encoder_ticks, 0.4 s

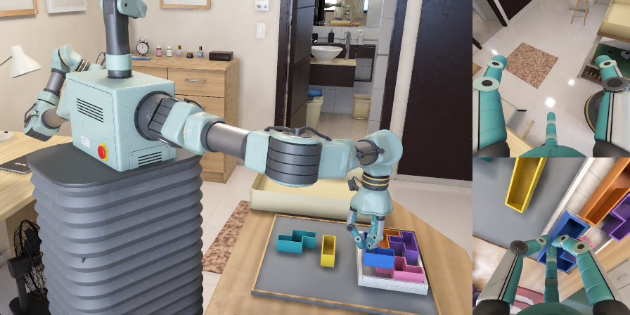R joints 55 95 -63 98 -118 99 -152, 321 -593 91, -1 1 -100, 58 -81 -1, 0, tips 0 -9 147, 6 4 146, -6 4 146. L joints -21 56 77 112 -119 119 -129, 312 539 272, 75 -34 -56, -15 -92 35, 142, tips 0 82 147, 71 -41 147, -71 -41 147. Torso joints 330. Base. Camera -563 -1094 655, 63 69 -34, 74 -67 2
2670,3124,1334,3161,702,3174,317,0,0,-9,147,6,4,146,-6,4,146,1809,2687,2923,3322,693,3406,581,142,0,82,147,71,-41,147,-71,-41,147,330,0,0,2048

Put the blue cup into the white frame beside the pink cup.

2661,3119,1322,3157,709,3150,328,6,0,9,137,-6,-10,135,6,-11,136,1808,2687,2923,3322,693,3406,581,142,0,82,147,71,-41,147,-71,-41,147,330,0,0,2048
